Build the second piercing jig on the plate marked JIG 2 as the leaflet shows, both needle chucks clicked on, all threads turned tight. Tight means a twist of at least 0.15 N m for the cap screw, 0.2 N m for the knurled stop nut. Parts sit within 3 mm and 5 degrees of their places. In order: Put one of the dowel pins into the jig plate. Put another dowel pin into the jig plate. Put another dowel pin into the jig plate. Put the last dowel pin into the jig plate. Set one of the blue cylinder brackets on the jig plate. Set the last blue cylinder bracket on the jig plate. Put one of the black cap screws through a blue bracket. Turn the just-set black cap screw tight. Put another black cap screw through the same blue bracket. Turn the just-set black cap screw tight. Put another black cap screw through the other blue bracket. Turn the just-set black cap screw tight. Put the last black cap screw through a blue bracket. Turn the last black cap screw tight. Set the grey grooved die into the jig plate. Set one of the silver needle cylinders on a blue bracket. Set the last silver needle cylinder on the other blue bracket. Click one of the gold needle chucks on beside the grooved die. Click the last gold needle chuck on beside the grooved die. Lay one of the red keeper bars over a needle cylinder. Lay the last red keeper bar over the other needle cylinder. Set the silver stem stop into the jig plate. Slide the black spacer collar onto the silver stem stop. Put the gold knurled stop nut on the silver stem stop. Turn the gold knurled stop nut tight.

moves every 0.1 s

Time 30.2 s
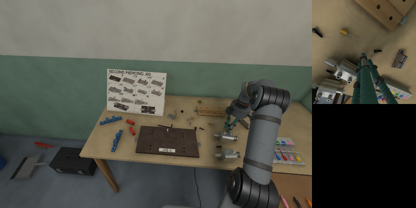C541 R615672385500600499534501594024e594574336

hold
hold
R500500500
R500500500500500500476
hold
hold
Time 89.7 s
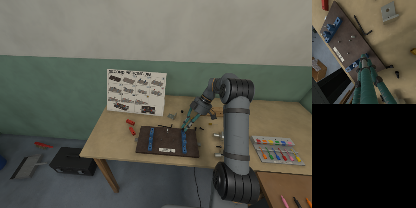C541 R545664380457588478502525597016e570571345

R500503500
R500503500
R500504500
R500504500
R500505500
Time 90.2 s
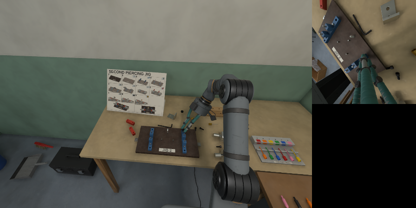C541 R545666380457587478502525597016e570572345

R500505500
R500505500
R500505500
R500506500
R500500500
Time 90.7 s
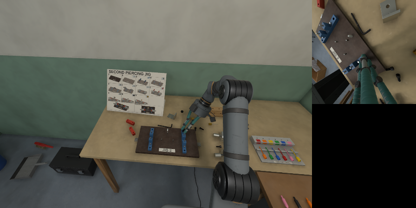C541 R545669380457587478502525597016e570573347

hold
hold
hold
hold
hold
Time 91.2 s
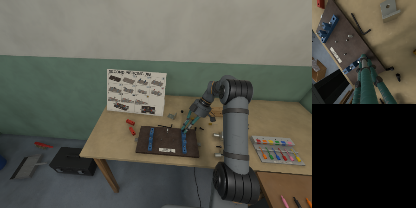C541 R545668380457588478502525597016e570573346

R499499500500500500510
hold
hold
R500500500
R500498500
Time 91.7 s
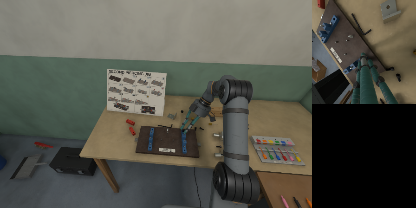C541 R545668380457588478502525597026e570573346

R501490500
R500482500500499499491
R499481499504493494500
R496485498507486488500
R495489497511480484500
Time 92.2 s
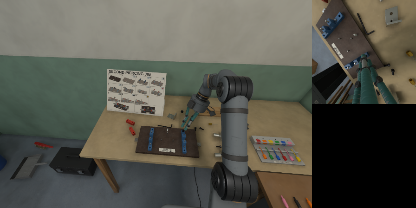C541 R544660379471594480491518598017e565567342

R495493497514477482500
R496495498516477482500
R496497499515479485500
R497505499510486491500
R499514499504493496500
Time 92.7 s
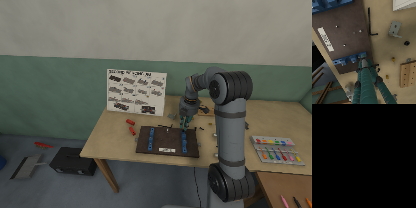C541 R542659379499600499460501592017e552556329

R500514500501498498500
R500508500
R499503500
hold
hold
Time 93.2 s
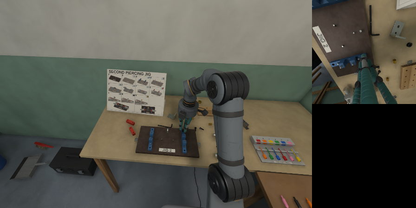C541 R542663379501600499458501591017e551557330

hold
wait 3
R501502500500487500500
R501505500500475500500
R501506500500471501500
R501505500500471501500
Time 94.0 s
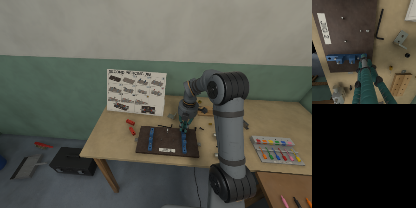C541 R542665379500600499433501575017e552558331

R500504499500471500500
R500504500500473500500
R500503500500483500500
R500501500500494500500
hold
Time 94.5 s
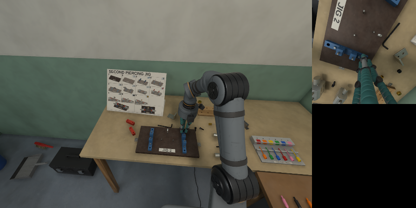C541 R542667378500600499410501545017e552559332

hold
R500500500500523500483
R500500500500545500500
R500500500500552500500
R500500500500552499500
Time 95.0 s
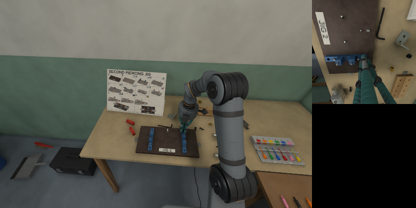C541 R542667378500600499446500584011e551558332

R500500500500552499500
R500500500500553500500
R500500500500553500500
R500500500500552500500
R500500500500552500500
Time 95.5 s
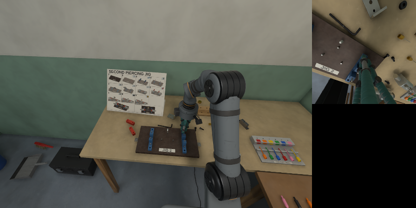C541 R542667378501600500541500591010e549557332

R500499500499553500500
R500499500500553500500
R500499500500552500500
R500499500500552500500
R500499500500553500500
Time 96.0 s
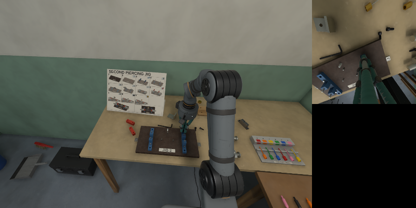C541 R542667378500600499599500515010e547557332

R500499500500552499500
R500499500500552499500
R500499500500553500500
R500499500500553500500
R500499500500552499500
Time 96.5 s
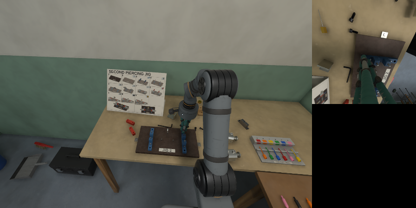C541 R542667378500600499565499424010e544557333

R500499500500552499500
R500499500500552500500
R500499500500552500500
R500499500500553499500
R500499500500553499500
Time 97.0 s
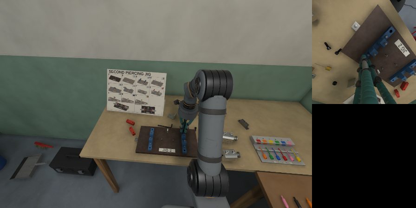C541 R542667378500600499472499404010e541557332

R500499500500552499500
R500499500500552500500
R500499500500552500500
R500499500500549499500
R500499500500532499500
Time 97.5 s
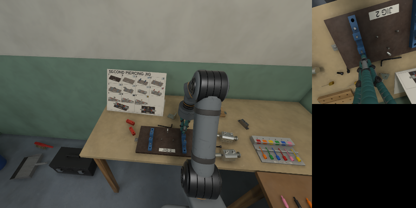C541 R542667378500600499405500469010e538557332

R500499501500513500510
R500499501500504500507
R500499500500498500500
R500499499499479500500
R500499500500458500500
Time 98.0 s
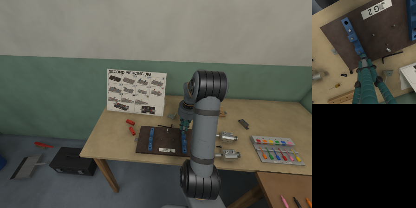C541 R542666378500600499405500469017e538557332

R501499500500449500500
R500500499500448500500
R499500500500448501500
R500500500500448501500
R501500500500448501500
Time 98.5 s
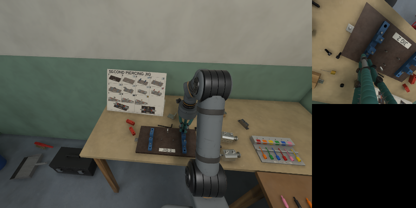C541 R542666378500600499473499404017e541556332

R500500500500448500500
R500500500500448500500
R500500500500448501500
R500500500500448501500
R500500500500448500500
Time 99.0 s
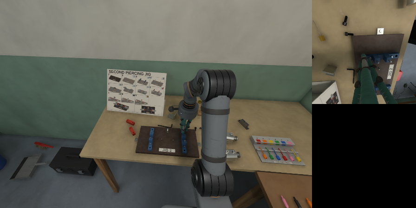C541 R542666379500600499559499419017e544556332

R500500499500448500500
R500500500499448501500
R500500500499448501500
R500500500500448501500
R500500500500448501500
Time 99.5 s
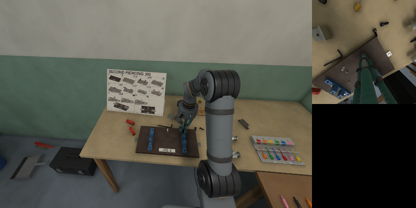C541 R542666378500600499599500515017e546557332

R500500500500448500500
R500500501500448500500
R500500500500448501500
R500500500500449501500
R500500500500448501500
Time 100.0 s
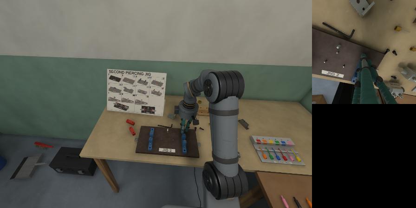C541 R542666378501600499542501591017e549557332

R500500500500448500500
R500500500500448500500
R500500500500448501500
R500500500500448501500
R500501500500448500500
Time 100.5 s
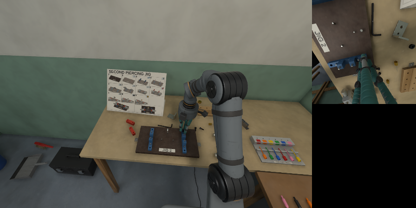C541 R542666378500600499447501585017e551558332

R499501500500451500500
R500501500500467500500
R500500500500484501483
R500500500500493501500
R500500500500497500500
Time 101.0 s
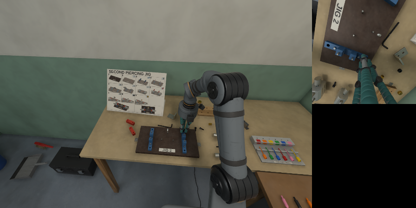C541 R542667378500600499411501546013e552559332

hold
hold
hold
hold
R500500500500522500500
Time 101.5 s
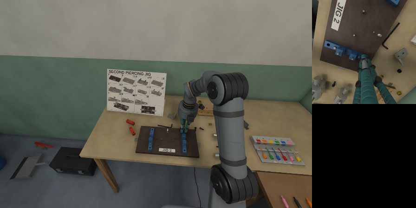C541 R542667378500600499411501545012e552559332

R500500500500544500500
R500500500500552499500
R500500500500552499500
R500500500500552500500
R500500500500552500500
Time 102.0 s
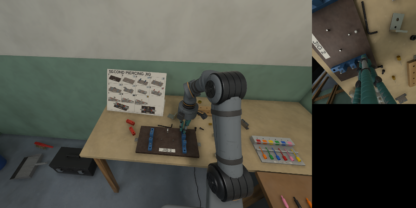C541 R542667378501600499473501596012e550558332

R500500500500552499500
R500500500500553499500
R500500500500553500500
R500500500500552500500
R500500500500552500500
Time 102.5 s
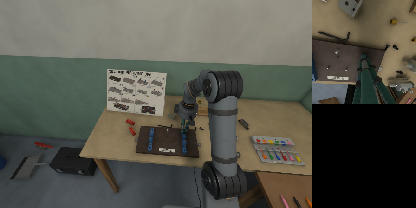C541 R542667378501600499573500568012e548557333

R500500500500553500500
R500500500500553499500
R500500500500552499500
R500500500500552500500
R500500500500553500500
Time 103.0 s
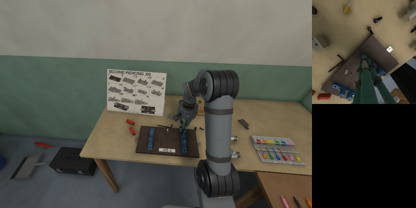C541 R542667378500600498597499475012e546557333

R500500500500552499500
R500500500500552499500
R500500500500552499500
R500499500500552500500
R500499500500552500500
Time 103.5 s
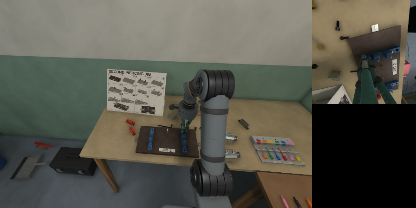C541 R542667378500600498531498405012e543557333

R500499500500553499500
R500499500500553499500
R500499500500552499500
R500499500500552499500
R500499501500553499500
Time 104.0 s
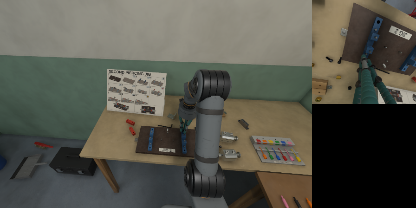C541 R542667378500600499437499422012e540557332

R500499501500553499500
R500499501500549499500
R500499501500531500500
R500499501500512500510
R500499501500504500505
